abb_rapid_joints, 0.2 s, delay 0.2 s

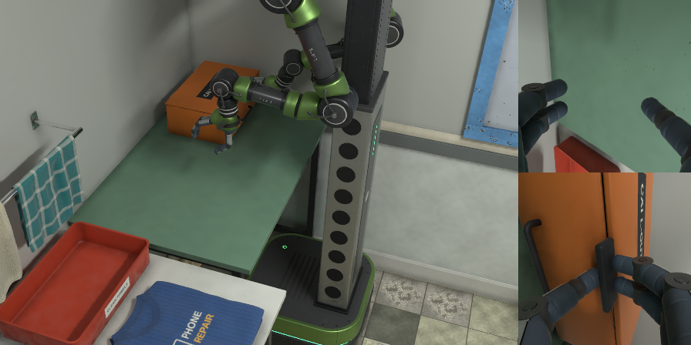R joints -15 -42 113 -8 -48 19, 337 -199 131, 90 0 -44, 44 0 90, 8, tips 0 -11 144, 12 15 146, -12 15 145. L joints 3 -33 131 0 -104 -3, 317 229 193, 56 0 -83, -83 0 -56, 70, tips 0 44 146, 12 -43 147, -12 -43 147. Torso joints 799. Base. Camera -427 1826 1401, 27 -75 -60, -94 -34 1
T_ROB_R: MoveAbsJ [-14.7,-41.8,113.3,-8.3,-48.4,19.1], vmax, fine, tool0;
T_ROB_R: g_MoveTo 8.4;
T_ROB_R: Set_thumb [0.0,-10.9,143.7];
T_ROB_R: Set_index [11.5,14.6,145.8];
T_ROB_R: Set_middle [-11.5,14.6,145.4];
T_ROB_L: MoveAbsJ [2.5,-33.1,131.2,-0.4,-104.1,-2.6], vmax, fine, tool0;
T_ROB_L: g_MoveTo 69.9;
T_ROB_L: Set_thumb [0.0,44.1,145.7];
T_ROB_L: Set_index [11.5,-42.9,146.6];
T_ROB_L: Set_middle [-11.5,-42.9,146.5];
Set_torso [799.0];
Set_base [0.0,0.0,0.0];

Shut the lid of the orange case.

T_ROB_R: MoveAbsJ [-14.5,-41.9,113.8,-8.1,-49.0,18.8], vmax, fine, tool0;
T_ROB_R: g_MoveTo 0.0;
T_ROB_R: Set_thumb [0.0,-8.5,143.1];
T_ROB_R: Set_index [11.5,11.5,145.0];
T_ROB_R: Set_middle [-11.5,12.3,145.2];
T_ROB_L: g_MoveTo 70.3;
T_ROB_L: Set_thumb [0.0,44.4,145.7];
T_ROB_L: Set_index [11.5,-43.2,146.6];
T_ROB_L: Set_middle [-11.5,-43.2,146.5];
Set_base [-0.1,0.0,0.0];
